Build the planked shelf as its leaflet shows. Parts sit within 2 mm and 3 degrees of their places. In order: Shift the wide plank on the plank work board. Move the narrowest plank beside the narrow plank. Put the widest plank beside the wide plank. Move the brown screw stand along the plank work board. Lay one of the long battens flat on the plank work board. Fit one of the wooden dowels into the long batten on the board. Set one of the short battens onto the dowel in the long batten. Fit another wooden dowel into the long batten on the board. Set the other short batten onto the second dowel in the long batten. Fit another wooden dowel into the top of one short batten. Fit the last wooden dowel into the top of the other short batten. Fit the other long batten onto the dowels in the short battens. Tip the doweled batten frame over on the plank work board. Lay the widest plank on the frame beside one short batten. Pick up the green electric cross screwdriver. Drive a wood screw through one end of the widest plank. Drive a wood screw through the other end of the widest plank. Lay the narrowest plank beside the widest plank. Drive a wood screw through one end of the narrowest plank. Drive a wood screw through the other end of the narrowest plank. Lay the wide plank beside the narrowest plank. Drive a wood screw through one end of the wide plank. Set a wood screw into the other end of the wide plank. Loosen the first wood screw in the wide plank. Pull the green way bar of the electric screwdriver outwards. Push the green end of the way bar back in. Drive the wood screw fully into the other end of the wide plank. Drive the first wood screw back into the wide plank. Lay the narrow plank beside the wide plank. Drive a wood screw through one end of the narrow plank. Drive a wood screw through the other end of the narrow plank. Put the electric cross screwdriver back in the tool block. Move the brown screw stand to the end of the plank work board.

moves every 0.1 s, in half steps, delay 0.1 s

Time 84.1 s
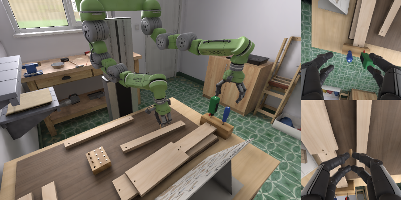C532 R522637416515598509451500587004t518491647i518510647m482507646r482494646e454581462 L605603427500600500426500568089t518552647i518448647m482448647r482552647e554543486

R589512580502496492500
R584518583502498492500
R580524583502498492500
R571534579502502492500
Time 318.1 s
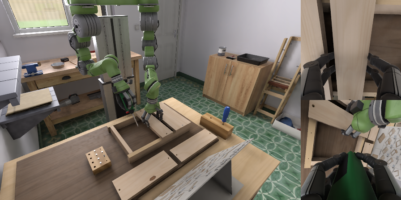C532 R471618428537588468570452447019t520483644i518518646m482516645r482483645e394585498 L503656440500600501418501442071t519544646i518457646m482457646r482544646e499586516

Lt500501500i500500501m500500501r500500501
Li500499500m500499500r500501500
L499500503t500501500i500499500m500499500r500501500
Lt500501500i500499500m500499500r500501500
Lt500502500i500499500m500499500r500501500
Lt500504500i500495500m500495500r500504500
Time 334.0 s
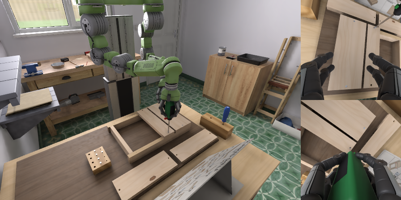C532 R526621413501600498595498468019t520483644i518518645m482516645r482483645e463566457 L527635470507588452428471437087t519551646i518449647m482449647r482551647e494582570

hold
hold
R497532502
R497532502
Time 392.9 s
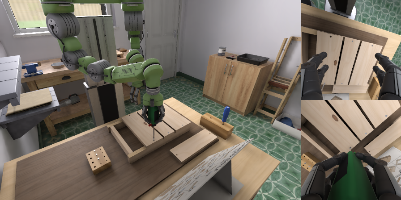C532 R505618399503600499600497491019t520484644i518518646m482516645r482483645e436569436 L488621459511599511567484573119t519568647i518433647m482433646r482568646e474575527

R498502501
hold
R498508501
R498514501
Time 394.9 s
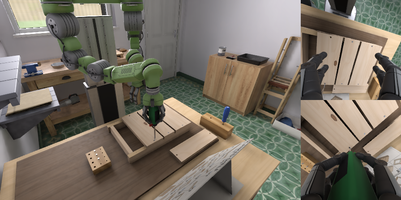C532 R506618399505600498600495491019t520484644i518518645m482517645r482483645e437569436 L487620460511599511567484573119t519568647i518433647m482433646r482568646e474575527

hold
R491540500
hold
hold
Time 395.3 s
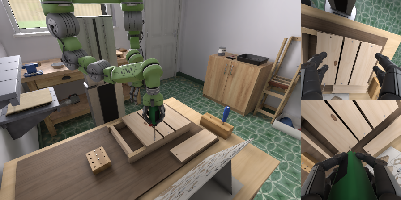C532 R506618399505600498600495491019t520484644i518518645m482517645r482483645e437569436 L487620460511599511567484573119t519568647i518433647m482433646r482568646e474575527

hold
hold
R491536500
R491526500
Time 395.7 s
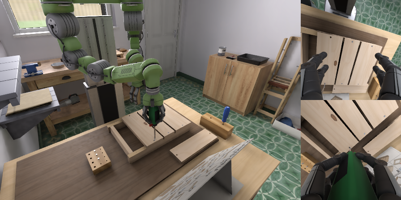C532 R506618399505600498600495491019t520484644i518518645m482517645r482483645e437569436 L487620460511599511567484573119t519568647i518433647m482433646r482568646e474575527

R491512500502502508500
R491500500502502508500
R494490501502502508500
R495488503
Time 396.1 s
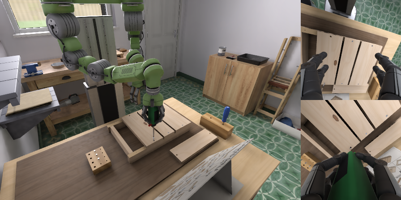C532 R505618398501600499600499491019t520484644i518518646m482517645r482483645e437568436 L488621459511599511567484573119t519568647i518433647m482433646r482568646e474575527

hold
hold
hold
hold
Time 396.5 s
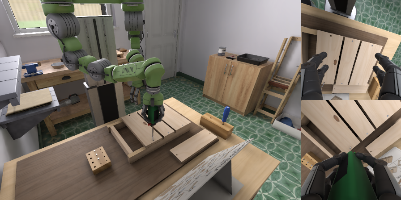C532 R504617399500600499600500490019t520484644i518518646m482517645r482483645e437567436 L488621459511599511567484573119t519568647i518433647m482433646r482568646e474575527

hold
R499496498
hold
hold
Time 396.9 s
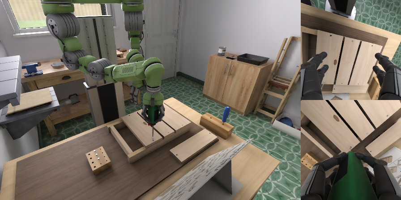C532 R504617398500600499600500490019t520484644i518518646m482517645r482483645e437567435 L488621459511599511567484573119t519568647i518433647m482433646r482568646e474575527

R497498502
hold
hold
L498500501
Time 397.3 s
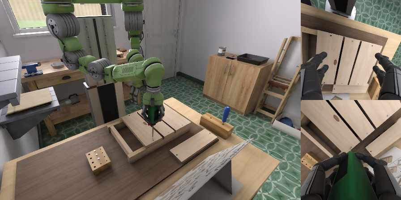C532 R504617399500600499600500490019t520484644i518518646m482517645r482483645e438567435 L488621459511599511567484573119t519568647i518433647m482433646r482568646e474575527

R500498500499500498500
R502500496500500496500
R503504498499500494500
R500508500
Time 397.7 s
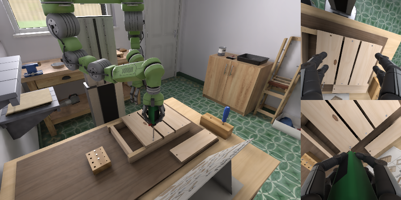C532 R505617398501600499600499490019t520484644i518518646m482516645r482483645e437567435 L488621459511599511567484573119t519568647i518433647m482433646r482568646e474575527

R498508504
hold
hold
hold
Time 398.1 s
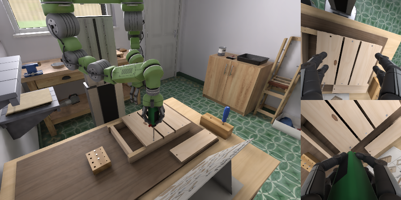C532 R505619398502600499599498490019t520484644i518518646m482516645r482483645e437569436 L488621459511599511567484573119t519568647i518433647m482433646r482568646e474575527

hold
R497502502
R497506502
R498512501
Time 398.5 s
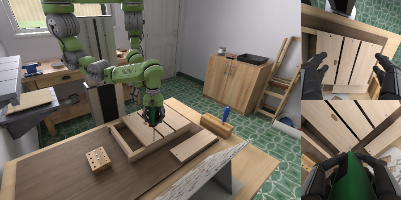C532 R505619398503600499599497490019t520484644i518518646m482516645r482483645e437569436 L488621459511599511567484573119t519568647i518433647m482433646r482568646e474575527

R498518501
R498524501
R496530500
R496532500
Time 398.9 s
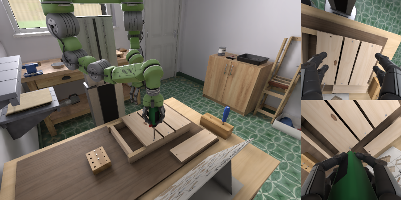C532 R505619398503600498599497491019t520484644i518518646m482516645r482483645e437569435 L487621460511599511567484573119t519568647i518433647m482433646r482568646e474575527

R495534499
R495536499
hold
hold
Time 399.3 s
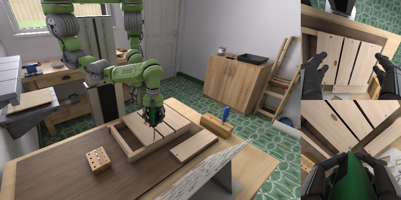C532 R505619398504600499600496491019t520484644i518518645m482516645r482483645e437569435 L487620460511599511567484573119t519568647i518433647m482433646r482568646e474575527

R496538500
hold
hold
hold
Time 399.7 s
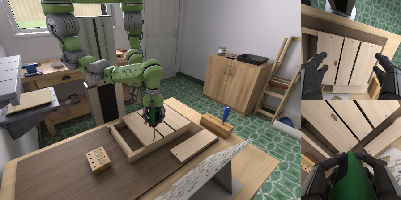C532 R506619398503600499600496491019t520484644i518518645m482516645r482483645e437569435 L487620460511599511567484573119t519568647i518433647m482433646r482568646e474575527

hold
R495538499
R495540499
hold
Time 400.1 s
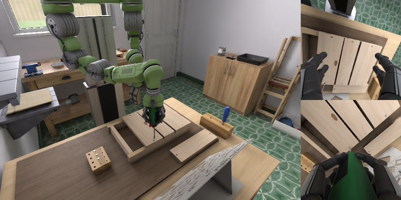C532 R506619398503600499600496491019t520484644i518518645m482516645r482483645e437569435 L487620460511599511567484573119t519568647i518433647m482433646r482568646e474575527

hold
hold
hold
hold
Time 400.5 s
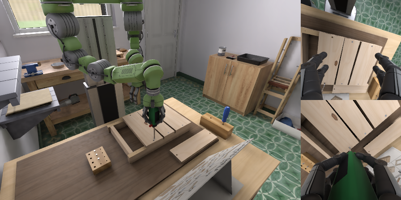C532 R506619398503600499600496491019t520484644i518518645m482516645r482483645e437569435 L487620460511599511567484573119t519568647i518433647m482433646r482568646e474575527

hold
hold
R493530499
R493518499
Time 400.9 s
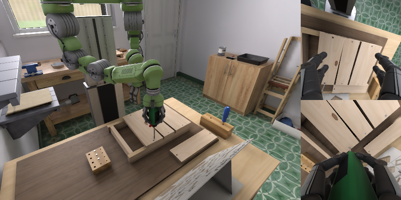C532 R506619398503600499600496491019t520484644i518518645m482516645r482483645e437569435 L487620460511599511567484573119t519568647i518433647m482433646r482568646e474575527

R495508499499500503500
R497496499
R498486501498502501500
R497478502
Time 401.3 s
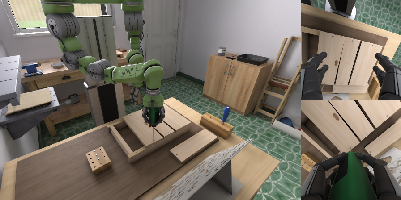C532 R505619398502600499600498491019t520484644i518518646m482516645r482483645e437568435 L488621459511599511567484573119t519568647i518433647m482433646r482568646e474575527

R497482502
hold
hold
hold
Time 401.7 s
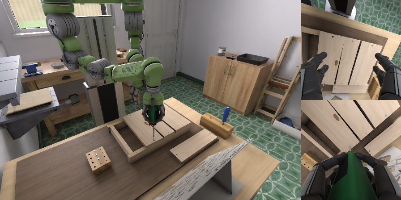C532 R505617398502600498600498490019t520484644i518518646m482516645r482483645e437567436 L488621459511599511567484573119t519568647i518433647m482433646r482568646e474575527

R497494499
R498492501
R498492501
hold
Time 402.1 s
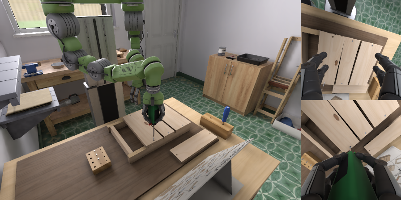C532 R505616398502600498600498490019t520484644i518518646m482516645r482483645e437567436 L488621459511599511567484573119t519568647i518433647m482433646r482568646e474575527

hold
hold
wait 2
R498502504
R499506505
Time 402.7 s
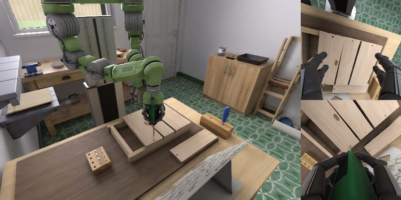C532 R505616398502600498600498490019t520484644i518518646m482516645r482483645e437567436 L488621459511599511567484573119t519568647i518433647m482433646r482568646e474575527

R499508505
R499508503
hold
R497502502
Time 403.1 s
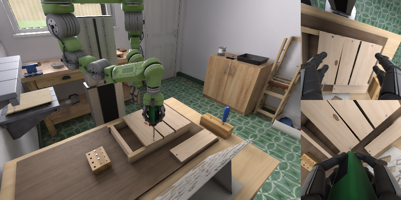C532 R505618399502600498600498490019t520484644i518518646m482516645r482483645e437568436 L488621459511599511567484573119t519568647i518433647m482433646r482568646e474575527

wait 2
R498496501
hold
R498494501
R499488498
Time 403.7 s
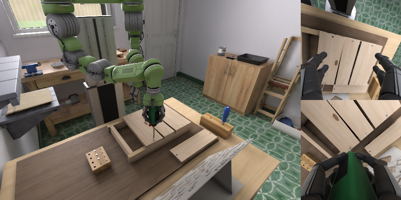C532 R505618399502600498600498490019t520484644i518518646m482516645r482483645e437568436 L488621459511599511567484573119t519568647i518433647m482433646r482568646e474575527

R499490498
R497500499
R497506502
hold
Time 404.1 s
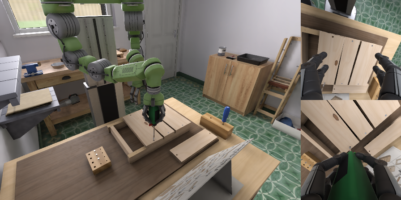C532 R505618398502600498600498490019t520484644i518518646m482516645r482483645e437567436 L488621459511599511567484573119t519568647i518433647m482433646r482568646e474575527

R498498501
hold
hold
R498500501
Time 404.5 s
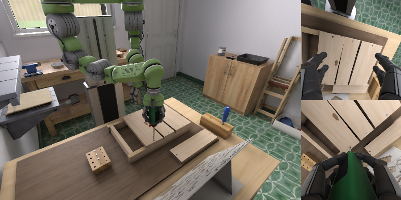C532 R505619398502600498600498490019t520484644i518518646m482516645r482483645e437568436 L488621459511599511567484573119t519568647i518433647m482433646r482568646e474575527

R498506501
R498512501
R498514501
R498520501
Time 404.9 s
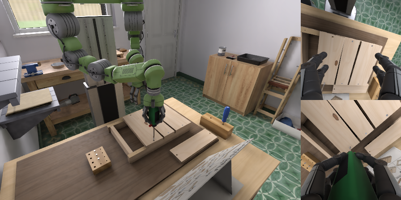C532 R505619398501600499600498491019t520484644i518518646m482516645r482483645e437568436 L487621459511599511567484573119t519568647i518433647m482433646r482568646e474575527

R498524501
R497528502
R496532500
R497534499
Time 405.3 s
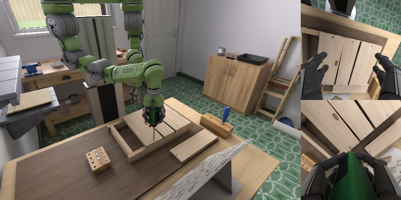C532 R505619399502600498600498491019t520484644i518518645m482516645r482483645e438568435 L487621460511599511567484573119t519568647i518433647m482433646r482568646e474575527

R497534499
R497536499
hold
hold
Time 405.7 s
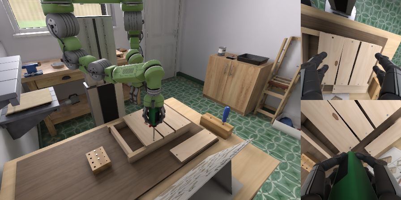C532 R505620398501600498600498491019t520484644i518518645m482516645r482483645e438568435 L487620460511599511567484573119t519568647i518433647m482433646r482568646e474575527

hold
R496534500
R496534500
hold
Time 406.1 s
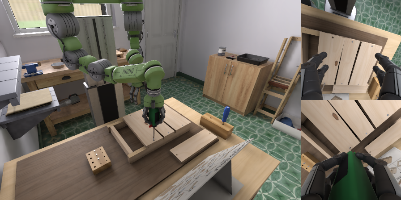C532 R505620398501600498600498491019t520484644i518518645m482516645r482483645e438568435 L487620460511599511567484573119t519568647i518433647m482433646r482568646e474575527

R498534501
R498536501
hold
R496536500
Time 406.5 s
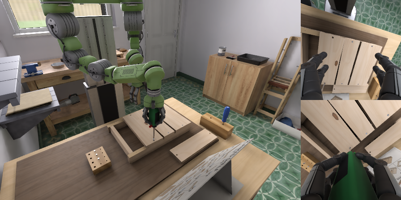C532 R506620398501600498600499491019t520484644i518518645m482516645r482483645e438568435 L487620460511599511567484573119t519568647i518433647m482433646r482568646e474575527

hold
R497536499
hold
hold
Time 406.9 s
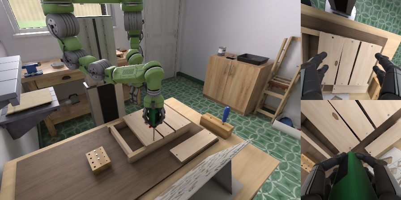C532 R506621398501600498600499491019t520484644i518518645m482516645r482483645e438568435 L487620460511599511567484573119t519568647i518433647m482433646r482568646e474575527

hold
hold
hold
hold
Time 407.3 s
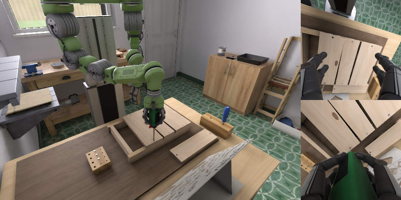C532 R506621398501600499600499492019t520484644i518518645m482516645r482483645e438568435 L487620460511599511567484573119t519568647i518433647m482433646r482568646e474575527

R496532500
R496534500
hold
R496536500
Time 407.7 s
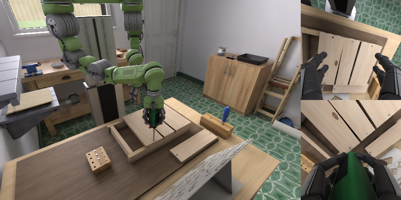C532 R505622398501600498600498492019t520484644i518518645m482516645r482483645e438569435 L487620460511599511567484573119t519568647i518433647m482433646r482568646e474575527

hold
R497536499
R497536499
hold
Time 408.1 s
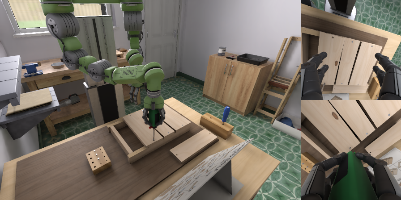C532 R506622398501600498600498492019t520484644i518518645m482516645r482483645e438569435 L487620460511599511567484573119t519568647i518433647m482433646r482568646e474575527

R496536500
R496536500
hold
R496536500
